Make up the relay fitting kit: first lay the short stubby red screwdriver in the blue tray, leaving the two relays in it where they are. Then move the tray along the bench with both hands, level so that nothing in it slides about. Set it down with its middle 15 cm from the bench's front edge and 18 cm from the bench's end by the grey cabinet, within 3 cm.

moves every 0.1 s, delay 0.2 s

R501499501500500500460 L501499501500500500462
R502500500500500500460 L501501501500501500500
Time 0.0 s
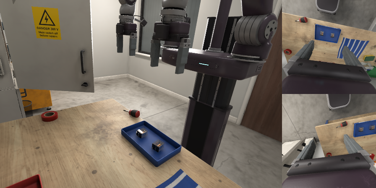C521 R484525438500600501563500422094e525417462 L521525367500600499562499422094e568421387

R502502500500500500460 L501503502500504501500
R502505500500500500461 L500506505500508502500
R502506501 L498509509500512503500
R503509501 L497513511500515503500
R504512501 L497515512500517504500
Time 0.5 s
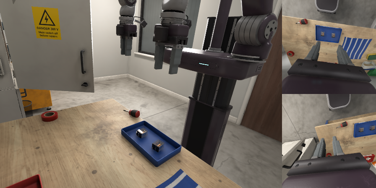C521 R484527438501600501563500422026e524418462 L521527368499600500558500418056e568421387

R505515501 L497516512500518504500
R505518501 L497516513500519504500
R505521501 L497516513500519504500
R506522502 L497516513500519504500
R506523502 L498516513500519504500
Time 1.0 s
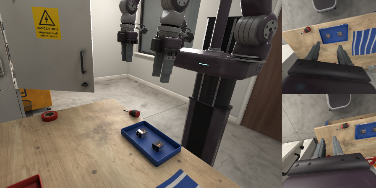C521 R486535438501600501563500422026e520420459 L518536374492600501526503404056e564424388

R505523501 L497516513500518504500
R505523501 L497516513500518504500
R506523501 L497515512500519504500
R506523501499500501500 L498516513500519504500
R506523501 L497517514500518505500
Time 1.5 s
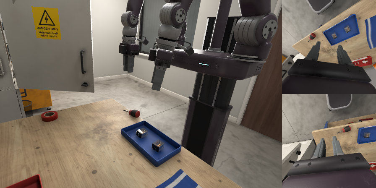C521 R488548439501600501563500422026e513426454 L516545381487599504492503400056e558428389

R506523501 L496518515500518505500
R506523501 L496520516500519505500
R505523501 L495524519501519505500
R505521501 L494529523502518506500
R505519501 L492534527503515507500
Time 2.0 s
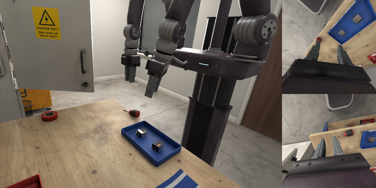C521 R490561439500600500563500422026e506435449 L513556389481598510459501409056e553436390

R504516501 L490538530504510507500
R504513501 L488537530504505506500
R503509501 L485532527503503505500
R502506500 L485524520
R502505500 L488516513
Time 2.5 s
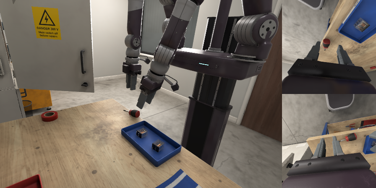C521 R492570440500600500563500422026e501443445 L507575403474595518442500418056e552456395

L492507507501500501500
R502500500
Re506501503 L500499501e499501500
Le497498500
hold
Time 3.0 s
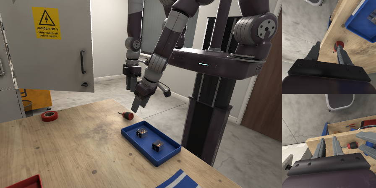C521 R492572440500600500563500422026e501445445 L502581408473594520442500419056e549465399

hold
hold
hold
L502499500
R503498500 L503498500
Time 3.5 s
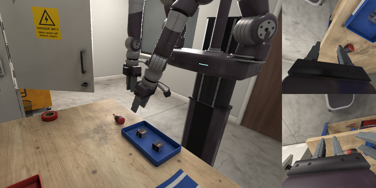C521 R492572440500600500563500422026e502445446 L501581408472594520441500419056e548465398

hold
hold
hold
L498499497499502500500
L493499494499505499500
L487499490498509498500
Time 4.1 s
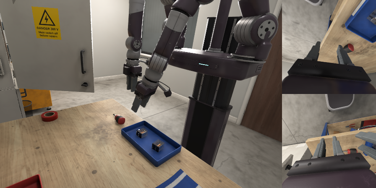C521 R493572440500600500563500422026e502445446 L502581408472594520442500419056e549464398

L481499485496512497500
L477499482495515496500
L475498481495516496500
L475498480495516496500
L478498482495514497500
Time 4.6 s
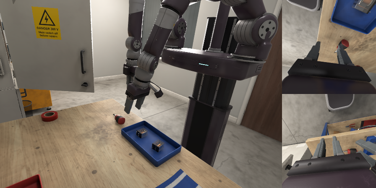C521 R493572440500600500563500422026e502445446 L495581402479596520430499428056e538464394

L485498486496510498500
L491498491497506499500
L496499496498503500500
hold
hold
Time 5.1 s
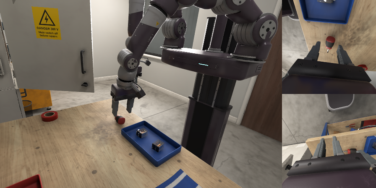C521 R493572440500600500563500422026e502445446 L485580393491598515415500447056e532469391

L502499500500500500500
hold
hold
L501502500
L500506501500499500500
L500513502500498500500
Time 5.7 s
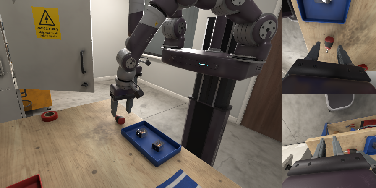C521 R493572440500600500563500422026e502445446 L484580392491598515414500448056e532469391

L500518502500498500500
L501520502500498500500
L500518501
L501514500
L502509500
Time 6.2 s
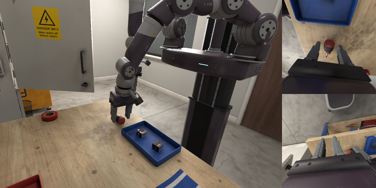C521 R493572440500600500563500422026e502445446 L484589393491599514416500446056e530475391

hold
L501500500
hold
hold
L501499499500500500460
L501499499500500500460
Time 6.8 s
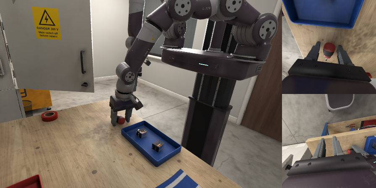C521 R493572440500600500563500422026e502445446 L484593393491599514416500446056e529479391

L501499500500500501460
L501499500500500501490
L501499500500500500490
L501499500500500500490
L501498500
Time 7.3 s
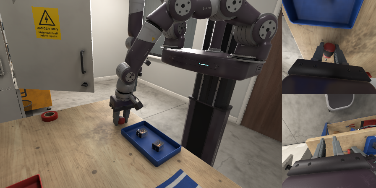C521 R493572440500600500563500422026e502445446 L484592393490598514416500446035e529479391

L502493499
L504486497
L507476493500499500500
L510468488501497500500
L517471479501492501500
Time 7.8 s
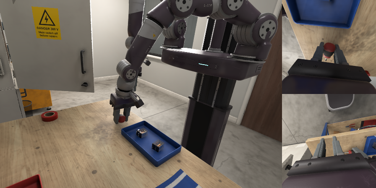C521 R493572440500600500563500422026e502445446 L484589392490598514416499446035e530477391

L524479469502487501500
L529488463502483501500e514480474
L530495460502482502500e515486472
L531498460502482502500e517491471
L531500461502482502500
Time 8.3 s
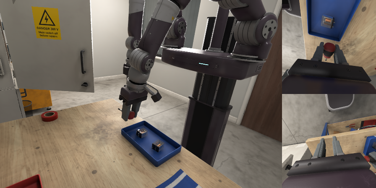C521 R493572440500600500563500422026e502445446 L495578379485598515429499430035e537463383

L529504464502484501500
L525510469501488501500
L517512479500493501500
L510511489
L504506496
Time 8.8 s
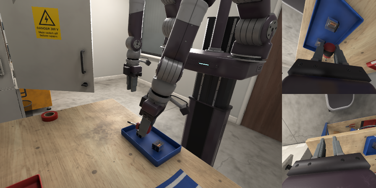C521 R493572439500600500563500422026e502445446 L509581361477597513450500413035e547462369

hold
L501499501
hold
hold
hold
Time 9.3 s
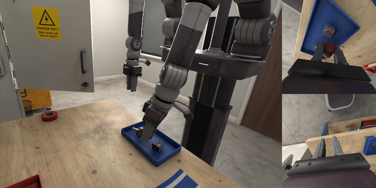C521 R493572440500600500563500422026e502445446 L511583359477597512451499413035e549464367

L501500500
L501501499
L501503499
L500504500
L501505500
L501504500
